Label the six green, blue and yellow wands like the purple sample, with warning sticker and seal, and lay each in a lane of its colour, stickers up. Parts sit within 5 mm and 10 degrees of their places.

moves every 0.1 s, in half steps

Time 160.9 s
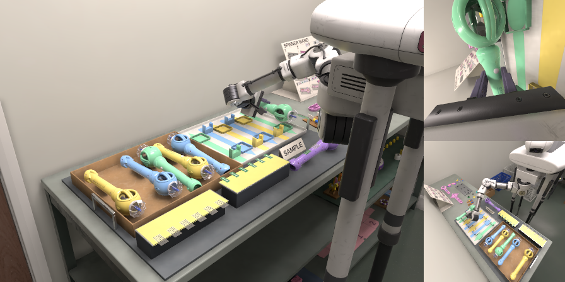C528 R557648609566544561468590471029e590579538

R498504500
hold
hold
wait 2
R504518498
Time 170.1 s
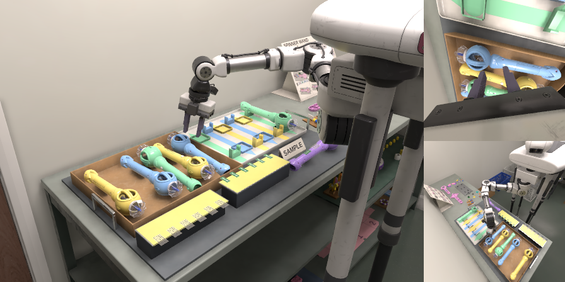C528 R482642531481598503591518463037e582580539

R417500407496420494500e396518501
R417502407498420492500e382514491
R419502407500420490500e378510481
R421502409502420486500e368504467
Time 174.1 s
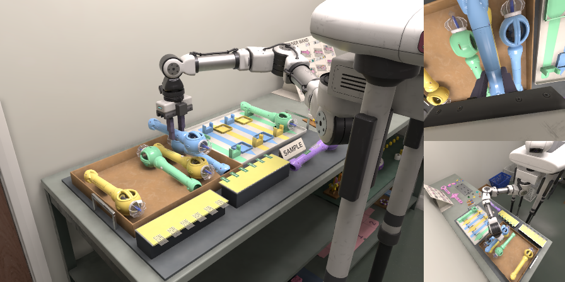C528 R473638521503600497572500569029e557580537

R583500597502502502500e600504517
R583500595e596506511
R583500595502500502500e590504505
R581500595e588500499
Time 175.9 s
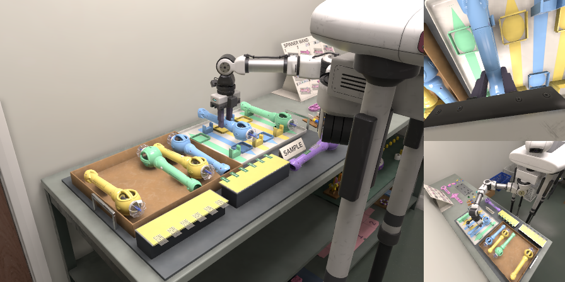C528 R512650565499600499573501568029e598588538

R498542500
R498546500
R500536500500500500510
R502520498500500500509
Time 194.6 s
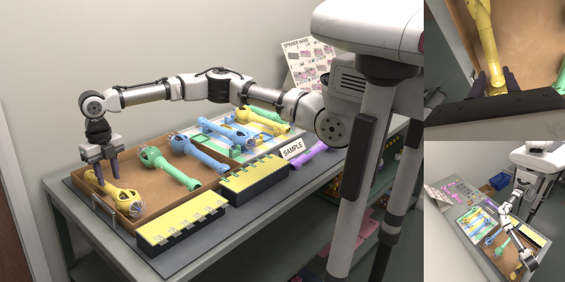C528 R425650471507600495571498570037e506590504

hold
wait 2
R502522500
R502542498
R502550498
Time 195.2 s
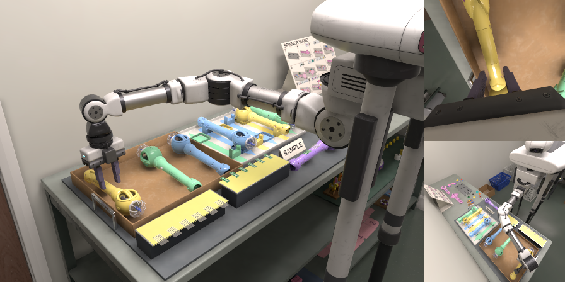C528 R425654471507600495571498570037e506592505

R502542498500502502500
R502524500
R500508500500500500500
R500500500
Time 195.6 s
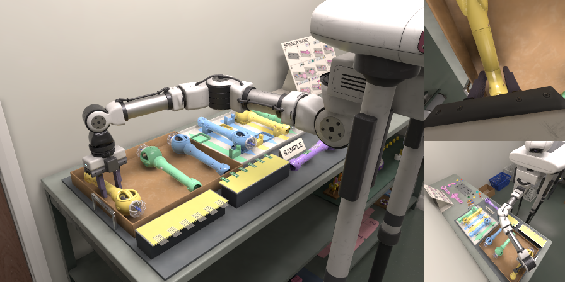C528 R425660471506600495572499569037e506596505

R500500500500500500481
hold
hold
hold
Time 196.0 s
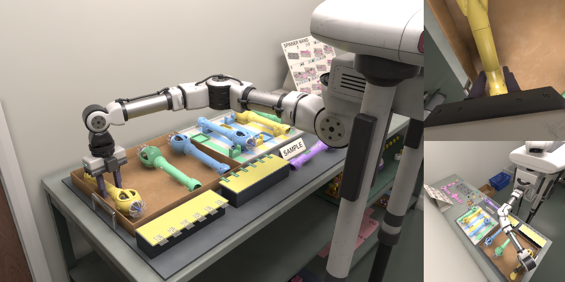C528 R425660471506600495572499569037e506596505

hold
hold
hold
hold
R500470500
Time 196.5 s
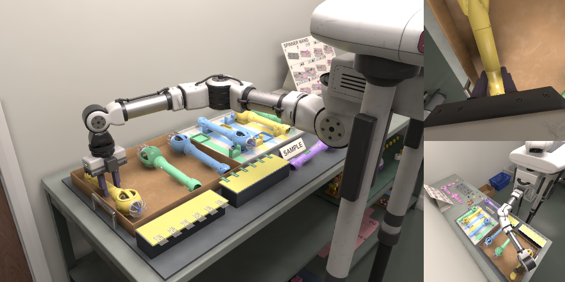C528 R425660471506600495572499569029e506596505

R502436502e502458502
R510406510500508500500e512446512
R524396524500522500500e526442526
R550424552500548500500e556458558
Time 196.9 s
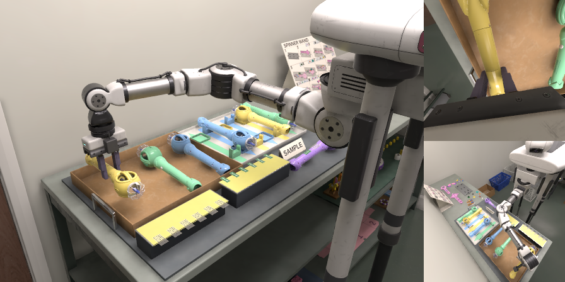C528 R427645472506600495575499566029e509586508

R575466577500570500500e585476581
R589490591500580500500e603482587
R591498593500584500500e609488579
R591500593500584500500e615486569
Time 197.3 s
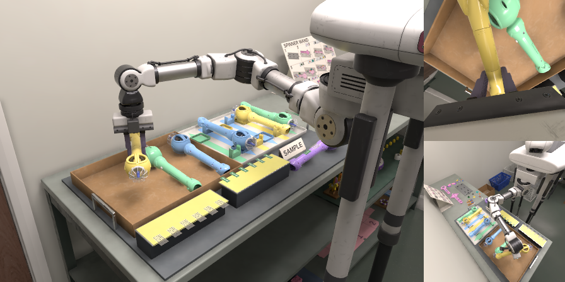C528 R445638491501600494599500513029e530581525

R591502593500584500500e612486557
R593500595502584498500e612480545
R591500593502584498500e610482535
R591500593502582498500e606482525
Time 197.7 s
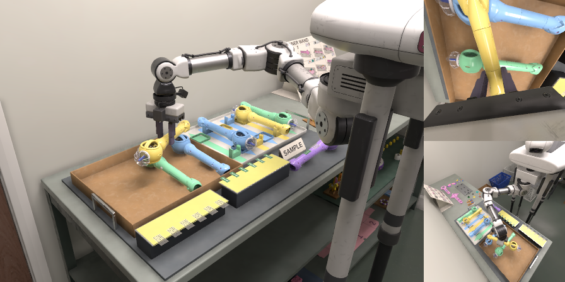C528 R465638511497600496588500453029e554577535

R591500593500582498500e606480517
R591498595500584498500e606484511
R591498595502584498500e598484503
R591500593502584496500e592484497
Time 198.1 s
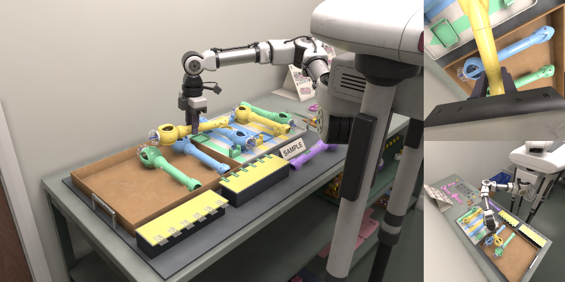C528 R485638531496600499544501410029e577574538

R593500593500584496500e586482491
R593500593500582498500e582482487
R593500595500582498500e574486485
R591500593500584496500e566486483
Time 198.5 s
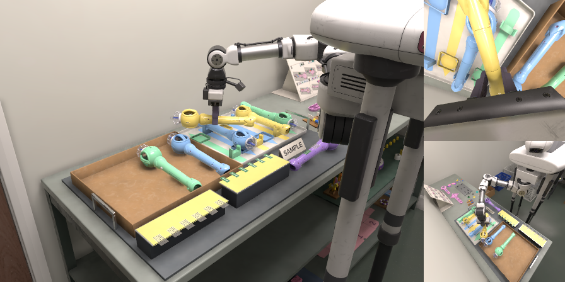C528 R505638551498600501484500401029e595570535

R591504591500582496500e558490484
R587516587502578496500e548500488
R579532579502570498500e538510492
R548550550500544498500e518520500
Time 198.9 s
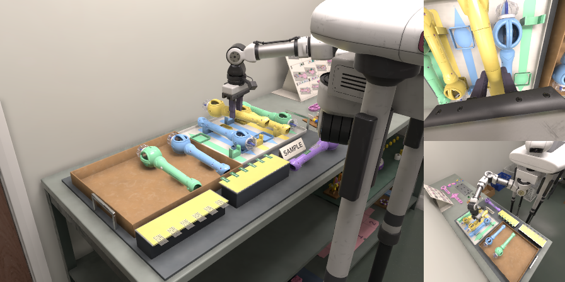C528 R524642569501600501433502426029e605570533

R520556522500518500500e508526504
R504538504500504500500e502518504
R500514500
R498502498
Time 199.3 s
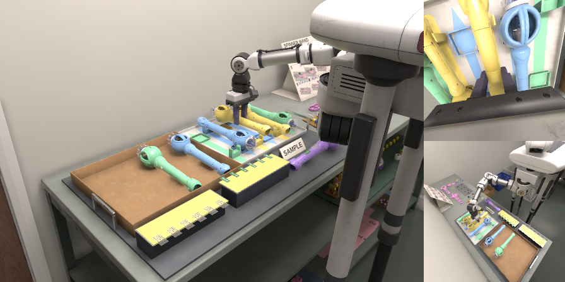C528 R527650572501600501426501432029e606574533

hold
hold
hold
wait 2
R502520498504500498500
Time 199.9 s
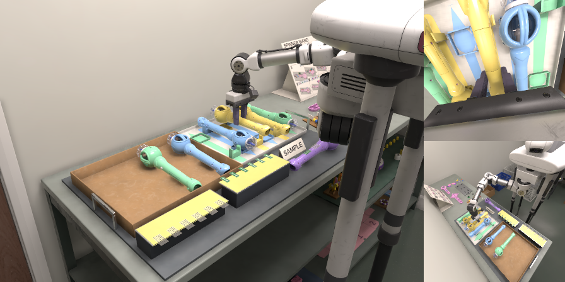C528 R526650572501600501427502432029e606574533

R502538498
R502542498
R500532500502500500510
R500518500502500500509
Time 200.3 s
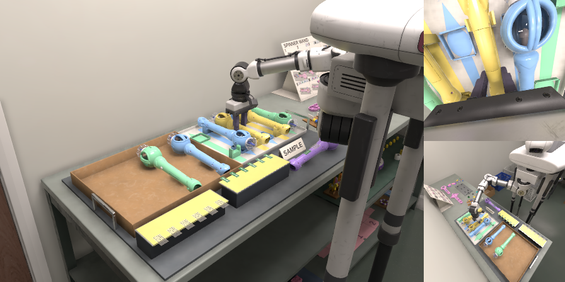C528 R527658571502600503427504432029e605578534

hold
hold
R500500500
hold
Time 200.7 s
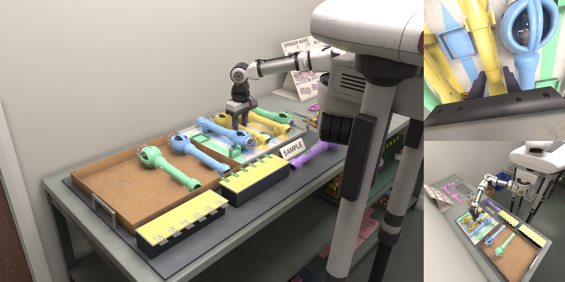C528 R527659571502600503427504432038e605578534

hold
hold
hold
R500472500e498478496
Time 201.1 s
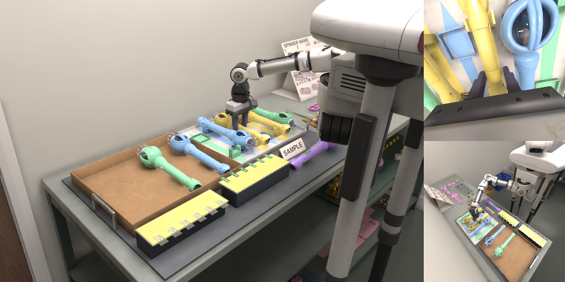C528 R527658571502600503427504432038e605578534

R496442496
R484422482496500504500
R470424464490500510500
R444450436484500518500e500494498
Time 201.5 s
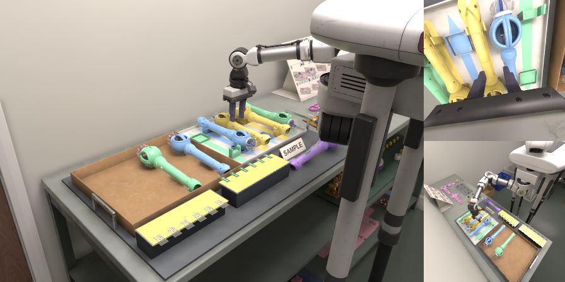C528 R522643566497600499427497432038e606572533

R423482413480498524500e494516506
R411498401476498528500e494532510
R409498399474498530500e490540512
R409496399474498530500e484548514
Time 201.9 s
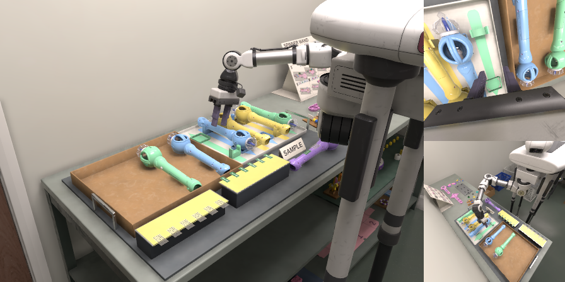C528 R505642548480597485430475433038e604577534

R411496397476498528500e482550514
R411496399476498528500e476554514
R411496399474498530500e474554512
R413496401474498530500
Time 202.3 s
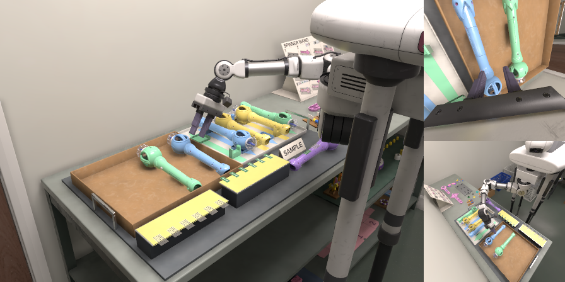C528 R484641524458584466441446440038e599588537

R415498403476498528500
R419514409478498526500e460570506
R433534423480498524500e464568502
R460552454488498516500
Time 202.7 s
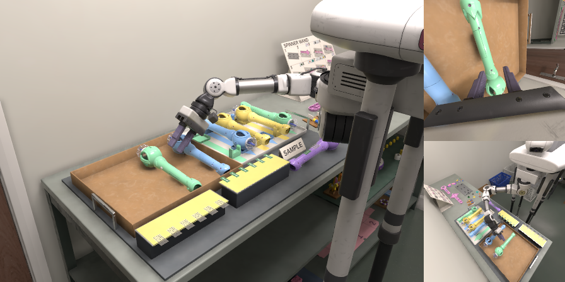C528 R468646506445569453453428449038e591601539

R486558484
R498538500
hold
R502504502
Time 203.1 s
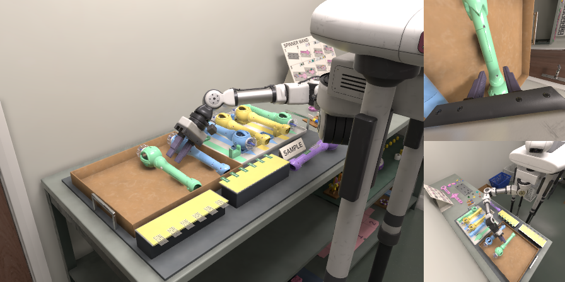C528 R467652506444568453454427449038e590608538

hold
hold
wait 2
R490516490
R480532478
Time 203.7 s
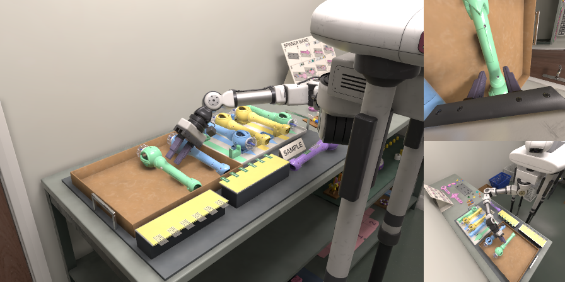C528 R466654504444569453454428449038e589609538

R478538474500498500500
R482532478e476508500
R488518488
hold
